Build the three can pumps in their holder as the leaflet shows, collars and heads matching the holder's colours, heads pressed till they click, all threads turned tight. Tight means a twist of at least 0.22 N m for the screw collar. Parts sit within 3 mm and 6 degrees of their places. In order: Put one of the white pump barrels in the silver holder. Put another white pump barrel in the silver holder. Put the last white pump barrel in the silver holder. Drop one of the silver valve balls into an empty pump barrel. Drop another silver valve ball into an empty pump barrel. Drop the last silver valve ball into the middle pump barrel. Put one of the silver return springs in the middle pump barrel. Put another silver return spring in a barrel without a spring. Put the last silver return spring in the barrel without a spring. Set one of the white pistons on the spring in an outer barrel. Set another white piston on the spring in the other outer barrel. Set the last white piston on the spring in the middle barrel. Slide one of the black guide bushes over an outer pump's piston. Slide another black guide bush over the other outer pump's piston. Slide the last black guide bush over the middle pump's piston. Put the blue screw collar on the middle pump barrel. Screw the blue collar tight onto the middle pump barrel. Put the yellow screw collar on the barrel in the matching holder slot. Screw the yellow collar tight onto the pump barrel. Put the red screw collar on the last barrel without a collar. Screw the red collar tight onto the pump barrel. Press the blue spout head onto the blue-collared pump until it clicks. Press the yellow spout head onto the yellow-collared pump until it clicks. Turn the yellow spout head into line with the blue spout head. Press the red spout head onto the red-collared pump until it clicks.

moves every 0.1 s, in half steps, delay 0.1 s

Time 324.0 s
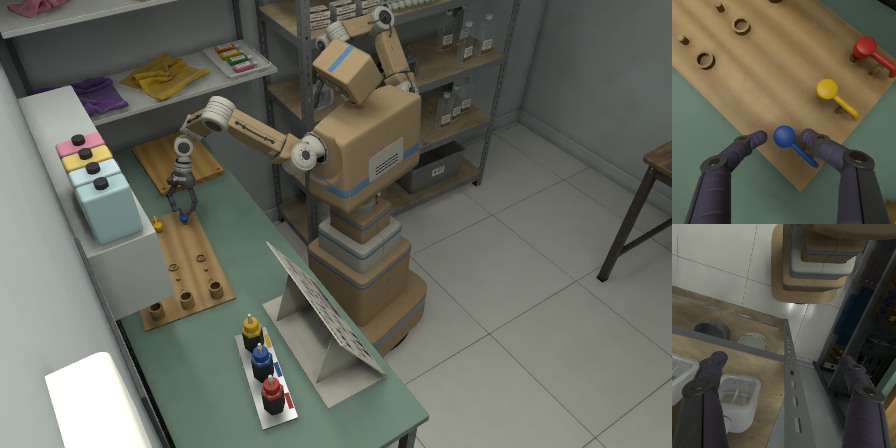C543 R489792754500600500431500428126t500426646i500574647e540722774 L357832630487591462405500532038t500528646i500473647e405736633

L503514503
L503528503500502500500
L503534503t500496500i500505500
L504528501
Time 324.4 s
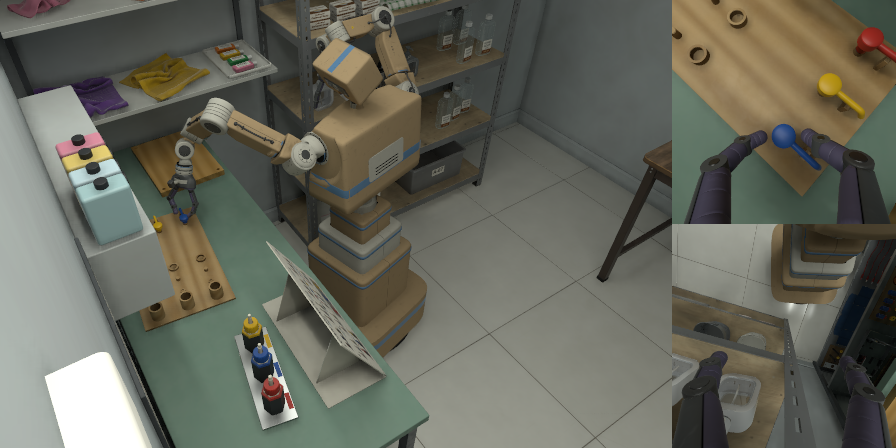C543 R489792754500600500431500428126t500426646i500574647e540722774 L357837631487591462406500533038t500528646i500473647e404738633

L503516500t500496500i500505500
L504506501t500496500i500505500
Lt500496500i500505500
L503498500t500495499i500508498
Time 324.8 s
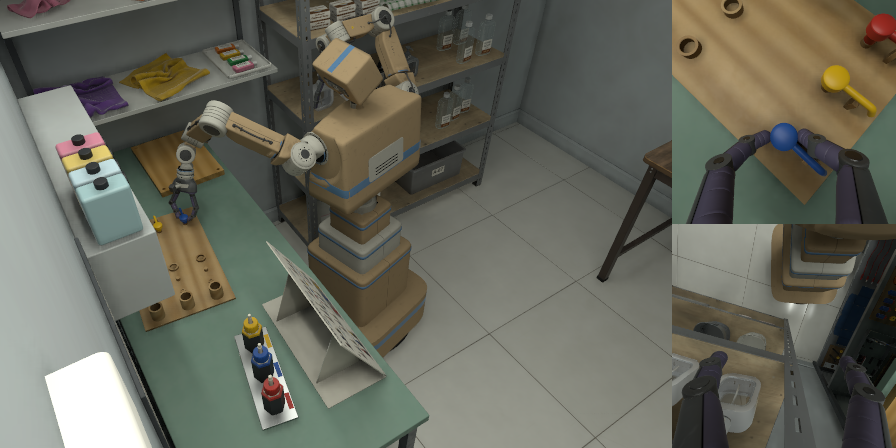C543 R489792754500600500431500428126t500426646i500574647e540722774 L357841631487591462406500533029t500523646i500478647e402740634

Lt500483493i500526488
Lt500471486i500541476
Lt500468483i500545471
L503492500t500468483i500545471
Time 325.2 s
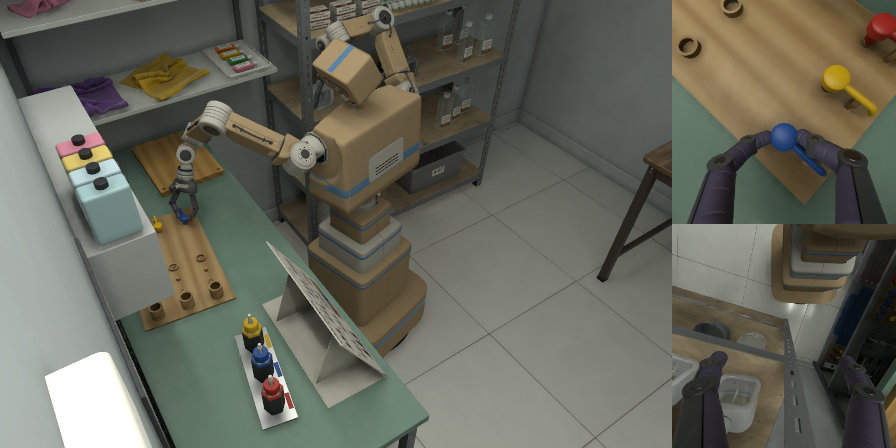C543 R489792753500600500431500428126t500426646i500574647e539722774 L357841631486591462406500533024t500521645i500480646e402740634

L503478500
L504462495
L509446473
L515440446
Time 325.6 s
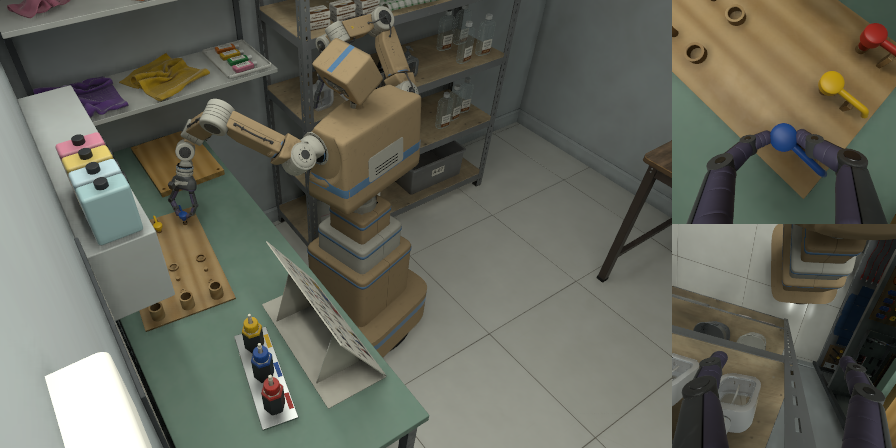C543 R489792754500600500431500428126t500426646i500574647e540722774 L357836630486591462406500533024t500520645i500480646e404738633

L522452418
L527470399500502500500
L529476387
L530478386
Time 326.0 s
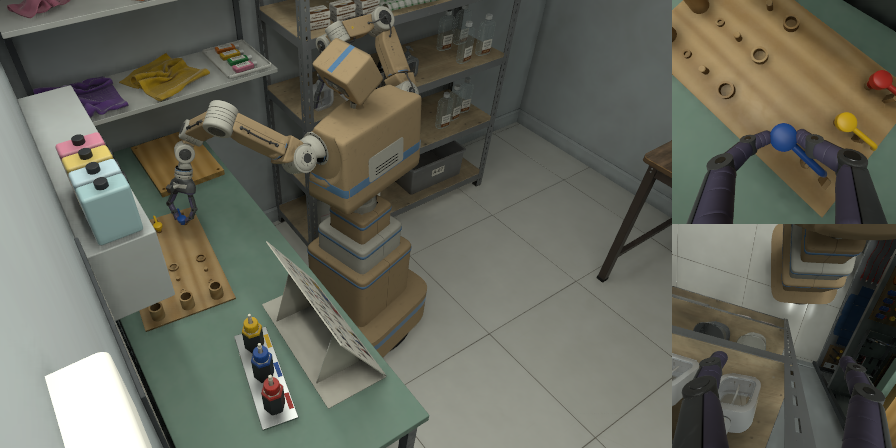C543 R489792753500600500431500428126t500426646i500574647e539722774 L361828612486592463406499534023t500520645i500480646e409731619

L529478387
L529478390497502500500
L531476389
L532476387
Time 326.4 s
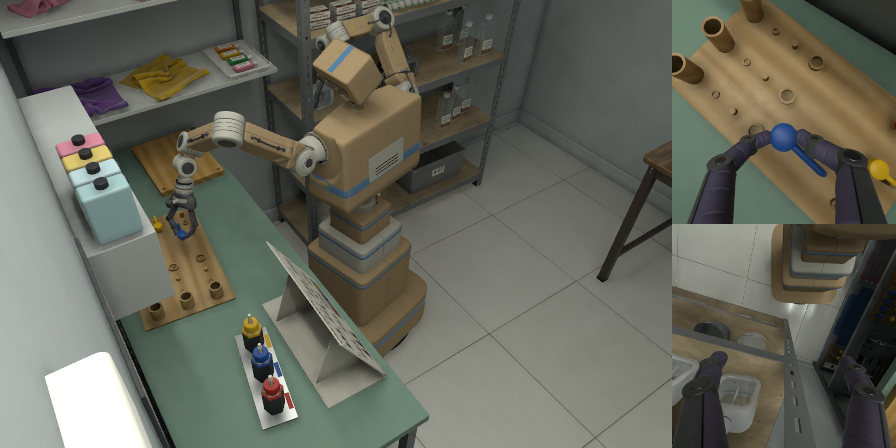C543 R489792753500600500431500428126t500426646i500574647e540722774 L367824589485592463406499535023t500520645i500480646e418729600

L533476388498502499500
L537476391
L540478393
L544476394499502502500
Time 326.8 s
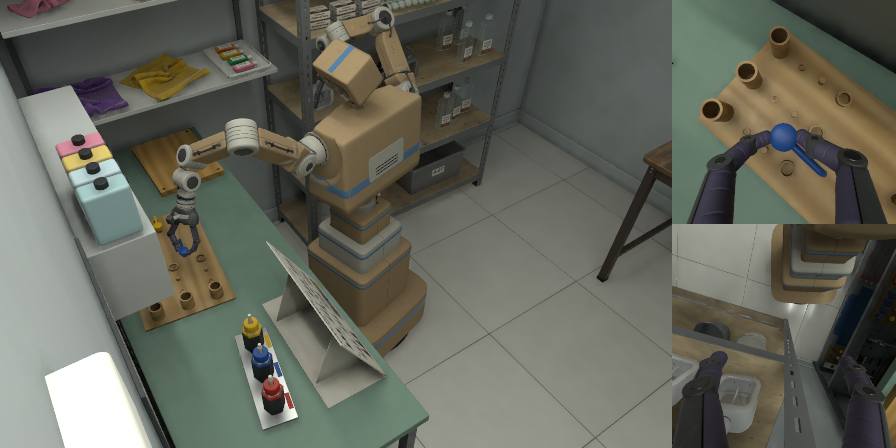C543 R489792753500600500431500428126t500426646i500574647e540722774 L374820566486592463407500536023t500520645i500480646e430727588

L548476395
L553476396
L557478397
L559476401497502500500
